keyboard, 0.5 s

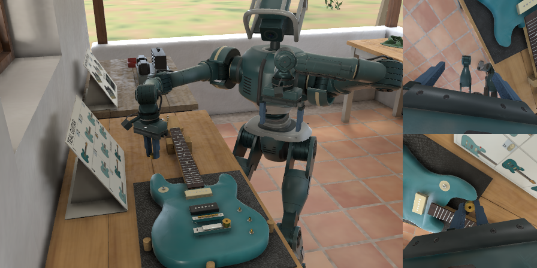R -171 606 1161, 2 100 0, -81 2 58, 21. L 243 498 1150, 0 100 0, -84 0 54, 110. Base. Camera 745, -1 42 91, 100 2 0

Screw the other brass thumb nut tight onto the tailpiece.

R> x21 B 76 62 7.2
